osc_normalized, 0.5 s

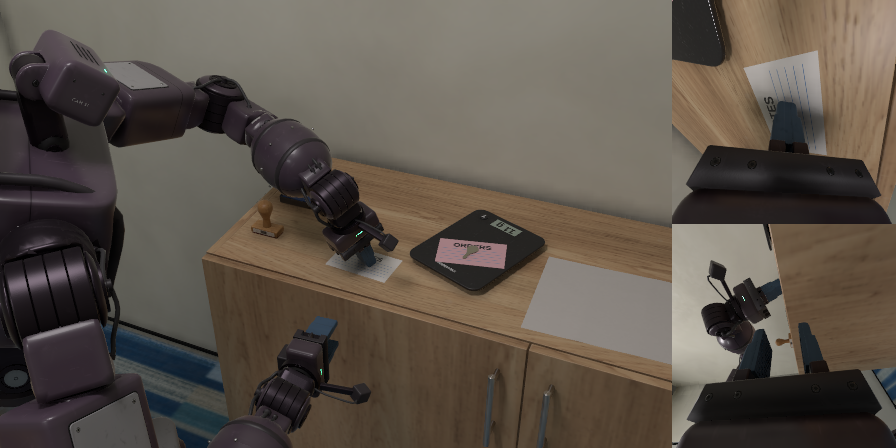R 508 -28 1, 64 77 -2, -1 -1 -100, 36. L 643 140 15, 34 9 -93, -90 -24 -36, 0. Camera 232 -1045 940, 24 79 -56, 95 -32 -5

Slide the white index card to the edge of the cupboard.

[0.000, 0.000, 0.000, 0.000, 0.000, 0.000, 0.24, -0.185, -0.301, 0.003, 0.000, 0.000, 0.000, 0.99]
